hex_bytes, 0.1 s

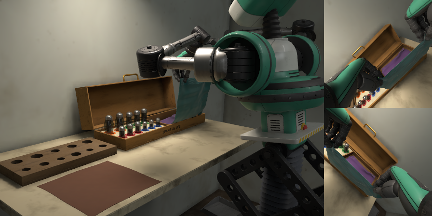R 222 176 1573, 0 100 -1, -89 1 46, 0, tips 14 38 126, 20 50 126, 4 50 126, -13 47 122, -27 49 109. L 101 174 1422, 0 100 0, 66 0 -76, 0, tips 15 -38 125, 21 -52 126, 4 -49 126, -12 -47 122, -28 -49 110. Base. Camera 1209, 0 21 98, 100 -2 0

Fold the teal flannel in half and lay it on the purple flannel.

7FA816801800800800FFF8008008008008008008008008008008008008008008007FD7E8801800800800FFF8008008008008008008008008008008008008008008007F2801800
